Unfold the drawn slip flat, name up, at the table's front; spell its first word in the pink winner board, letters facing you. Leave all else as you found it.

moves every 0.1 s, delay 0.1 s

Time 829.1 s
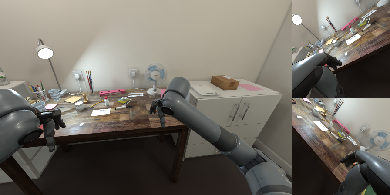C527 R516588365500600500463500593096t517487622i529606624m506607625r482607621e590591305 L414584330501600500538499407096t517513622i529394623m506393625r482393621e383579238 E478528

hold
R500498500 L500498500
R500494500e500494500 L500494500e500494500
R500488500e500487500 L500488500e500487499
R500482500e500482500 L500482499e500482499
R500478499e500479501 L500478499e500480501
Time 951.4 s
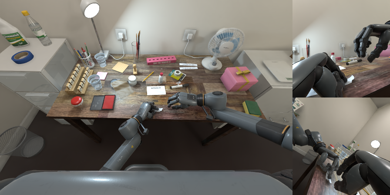C555 R538639334448585513418447520014t517531624i525562625m506562625r487541566e622576257 L516654336568564535493554416000t524456581i523453624m506456575r487460567e441620224 E500555

L493490499
L486493499
L484498498
L485501498
L491505499
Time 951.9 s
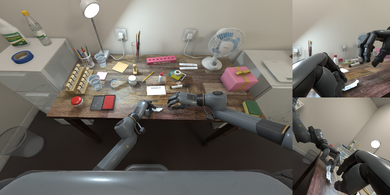C555 R539639334448585513418447520014t517531624i525562625m506562625r487541566e622576257 L511651336568564535493554416000t524456581i523453624m506456575r487460567e434619223 E500555

L498508500
L500509500
L500509500
L500507500
L500506499
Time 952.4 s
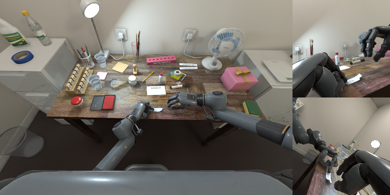C555 R538639334448585513418447520014t517531624i525562625m506562625r487541566e622576258 L509655336568564536493554416000t524456581i523453624m506456575r487460567e436620223 E500555

L500505499
L500504500
L500501500
L500496500
L500492500
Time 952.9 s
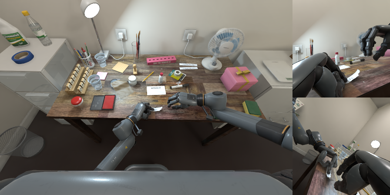C555 R538639334448585513418447520014t517531624i525562625m506562625r487541566e622576258 L509655336568564536493554416000t524456581i524452624m506456575r487460567e436620223 E500555

L500489500
L499489499500497500500
L496489499500494500500
L487488500500492500500
L477488501500493500500
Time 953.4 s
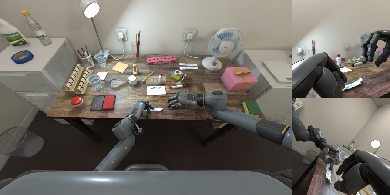C555 R538639334448585513418447520014t517531624i525562625m506562625r487541566e622576257 L506648336565564541499554416000t524456581i523453624m506456575r487460567e436619218 E500555

L471491502500496500500
L469494502
L475496502
L483497502
L491499501
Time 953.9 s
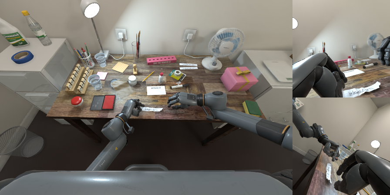C555 R539639334448585513418447520014t517531624i525562625m506562625r487541566e622576257 L492645337563564543502554416000t524456581i523453624m506456575r487460567e427616217 E500555

hold
L500500500
hold
R500500500499501500500t500498500i500502500m500502500
R499500500498504499500i500503500m500503500 L495499499
R497499499497508498500 L490497499
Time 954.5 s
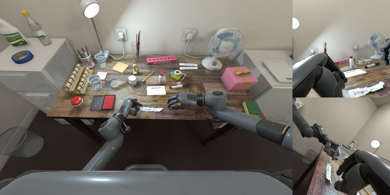C555 R538639334449585513418447522015t517530624i525563625m506562625r487541566e622575257 L491645337563564543502554416000t524456581i523453624m506456575r487460567e426616216 E500555

R495498499496512497500 L485496498
R493498499495514496500 L481496498
R492499498495516496500 L477495498
R492499498494517496500 L475495497
R492499499494517495500 L475495497
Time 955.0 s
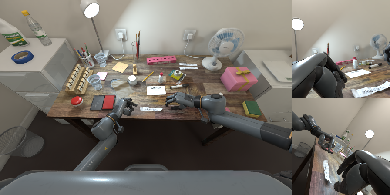C555 R535639333458589517424455547019t517529624i525565625m506564625r487541566e624572253 L481642336563564543502554416000t524456581i523453624m506456575r487460567e417612214 E500555

R492498499494517495500 L477494498
R492498499494517496500 L480496498
R491499499494517496500 L484497499e495496495
R492499499494516496500 L488498499e498498496
R493499499494516495500 L491498499e497497497
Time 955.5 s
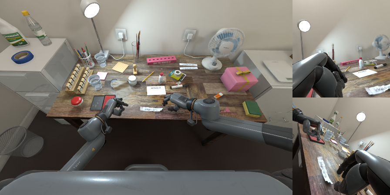C555 R531638333472595517443470576019t517529624i525565625m506564625r487541566e624567259 L469640334563564543502554416000t524456581i523453624m506456575r487460567e411609212 E500555

R492499499494517495500 Le498498499
R491498499494517495500 L499500500
R492499499494517495500
R492499499494517495500
R492499499494517495500
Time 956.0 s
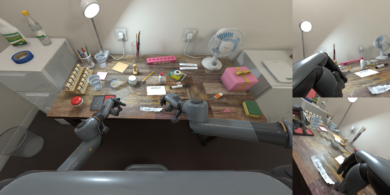C555 R527638332486598512469484594019t517529624i525565625m506564625r487541566e620571267 L468640334563564543502554416000t524456581i523453624m506456575r487460567e411608212 E500555

R492499499494517495500
R492499499494516495500
R492500501494516496500
R491509503495515496500e478518519
R490518504496512496500
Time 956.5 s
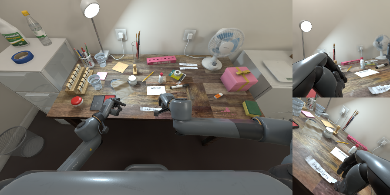C555 R523639332495600505496495600019t517529624i525565625m506564625r487541566e610580277 L468640334563564543502554416000t524456581i523453624m506456575r487460567e411608212 E500555

R491521504497507498500
R494518503
R498510501
hold
R500500500
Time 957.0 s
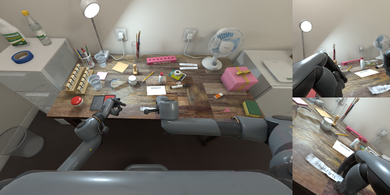C555 R520647333498600501505499600019t517529624i525565625m506564625r487541566e605586279 L468640334563564543502554416000t524456581i523453624m506456575r487460567e411608212 E500555

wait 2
R501502500
R502505499
R502506498
R502505498
R502504499
